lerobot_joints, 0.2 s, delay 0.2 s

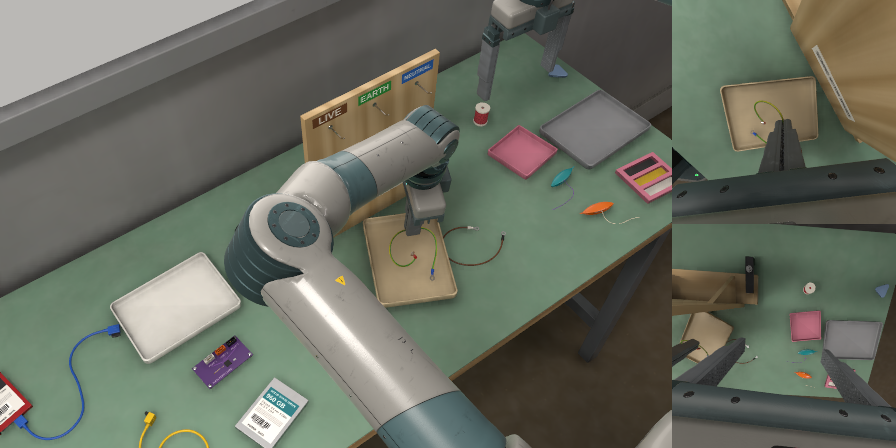R joints 111 29 -98 69 -74 98 -140, 717 -227 1025, 0 0 -100, 0 -100 0, 128. L joints 109 17 -113 96 101 -67 144, 636 31 866, 12 -4 -99, 93 -34 13, 2. Torso joints 580. Camera 45 492 1856, 53 -28 -80, -50 -87 -3
{"right_j1.pos": 110.9, "right_j2.pos": 28.7, "right_j3.pos": -98.5, "right_j4.pos": 69.1, "right_j5.pos": -73.6, "right_j6.pos": 98.1, "right_j7.pos": -139.7, "right_grip.pos": 100, "left_j1.pos": 109.2, "left_j2.pos": 17.5, "left_j3.pos": -113.1, "left_j4.pos": 95.8, "left_j5.pos": 100.8, "left_j6.pos": -67.3, "left_j7.pos": 144.1, "left_grip.pos": 2, "t1.pos": 580.0}

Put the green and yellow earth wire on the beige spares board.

{"right_j1.pos": 111.0, "right_j2.pos": 28.7, "right_j3.pos": -98.4, "right_j4.pos": 69.2, "right_j5.pos": -73.6, "right_j6.pos": 98.1, "right_j7.pos": -139.7, "right_grip.pos": 100, "left_j1.pos": 104.4, "left_j2.pos": 14.9, "left_j3.pos": -115.7, "left_j4.pos": 90.9, "left_j5.pos": 97.6, "left_j6.pos": -63.6, "left_j7.pos": 142.9, "left_grip.pos": 0, "t1.pos": 579.7}
